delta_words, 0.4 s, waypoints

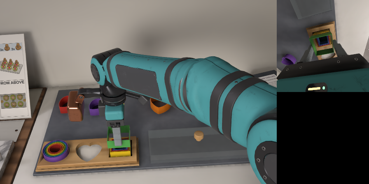R -95 643 725, 0 100 0, 3 0 -100, 64. Camera 734, -3 57 82, 100 6 0

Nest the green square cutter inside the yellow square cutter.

R down 13 close 9
